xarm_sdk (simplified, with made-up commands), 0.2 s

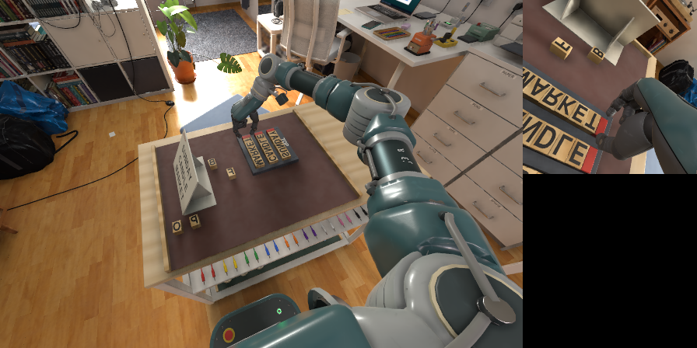R 640 -173 52, 1 0 -100, 0 100 0, 15, tips 15 26 124, 15 69 125, 6 43 72, -10 40 64, -21 40 57. Base. Camera 122 -30 550, 54 -21 -81, -36 -93 0
arm.set_servo_cartesian([640.1, -172.8, 52.2, -179.9, 0.3, 179.8])
arm.set_gripper_position(137)
arm.move_thumb(15.1, 25.9, 124.3)
arm.move_index(15.2, 69.4, 125.0)
arm.move_middle(6.5, 43.4, 71.9)
arm.move_ring(-9.8, 40.4, 63.7)
arm.move_little(-21.2, 39.5, 57.4)
base.move(0.0, 0.0, 0.0)

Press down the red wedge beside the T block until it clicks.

arm.set_servo_cartesian([639.4, -173.0, 69.4, -179.9, 0.3, 179.8])
arm.set_gripper_position(180)
arm.move_thumb(15.2, 21.8, 124.3)
arm.move_index(15.1, 71.1, 125.0)
arm.move_middle(6.5, 43.3, 73.9)
arm.move_ring(-9.8, 40.4, 65.7)
arm.move_little(-20.6, 39.7, 58.0)
